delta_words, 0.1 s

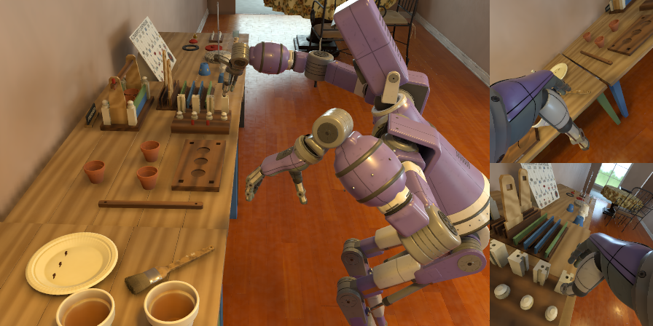R -72 731 1738, -26 97 1, 3 0 100, 44, tips 15 17 124, 21 76 125, 4 76 126, -12 77 122. L 82 611 848, 0 100 0, 96 0 -27, 96, tips 15 12 123, 21 -106 124, 4 -106 125, -13 -107 122. Base. Camera 1663, 1 53 85, 100 -1 0

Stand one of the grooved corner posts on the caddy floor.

R down 2 open 1t500500500i500500500m500500499r500500500 L right 0
